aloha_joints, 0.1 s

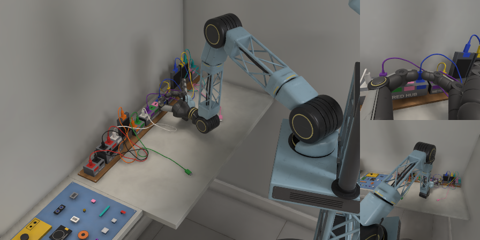R joints 37 69 3 110 -7 -90 84, 741 -433 913, 87 -49 2, -49 -87 5, 5, tips 0 -16 158, 30 124 158, 0 13 160, -30 124 158. Torso joints 591. Base. Camera 122 1434 2290, 22 -76 -61, -96 -27 -2
[0.652, 1.210, 0.061, 1.922, -0.123, -1.576, 1.469, 0.04, 0.000, -0.016, 0.158, 0.030, 0.124, 0.158, 0.000, 0.013, 0.160, -0.030, 0.124, 0.158, 0.591, 0.000, 0.000, 0.000]

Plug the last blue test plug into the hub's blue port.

[0.640, 1.206, 0.076, 1.985, -0.105, -1.636, 1.450, 0.10, 0.000, -0.021, 0.158, 0.030, 0.124, 0.158, 0.000, 0.020, 0.160, -0.030, 0.124, 0.157, 0.591, 0.000, 0.000, 0.000]
